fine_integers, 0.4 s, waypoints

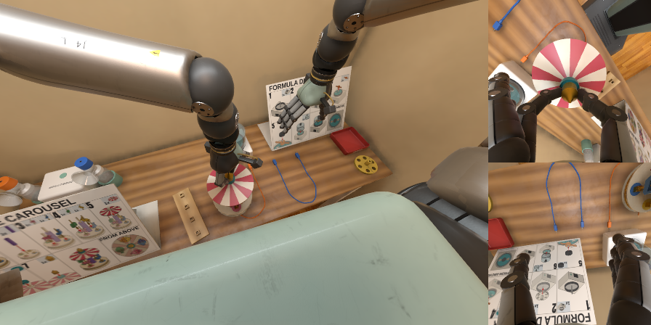R 458 -323 267, 0 0 -100, 0 100 0, 126, tips 0 -75 145, 23 74 147, 0 74 147, -23 74 147. L 351 -35 215, -1 0 -100, -77 64 1, 18, tips 0 19 144, 23 -93 137, 0 -17 146, -23 -93 137. Base. Camera 120 -20 667, 50 -14 -86, -27 -96 0
45779,-32276,26702,-1,-31399,-34,12610,0,-7532,14508,2303,7365,14673,0,7365,14673,-2303,7365,14673,35084,-3523,21458,13295,-28364,-102,1850,0,1909,14410,2303,-9302,13689,0,-1711,14556,-2303,-9319,13673,0,0,0

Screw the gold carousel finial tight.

45810,-32262,26687,1,-31407,-15,12610,0,-7528,14510,2303,7360,14675,0,7360,14675,-2303,7360,14675,35079,-3584,21180,7819,-30363,-15,350,0,-940,12939,2303,-8462,14191,0,2271,12067,-2303,-8484,14172,7,-5,3
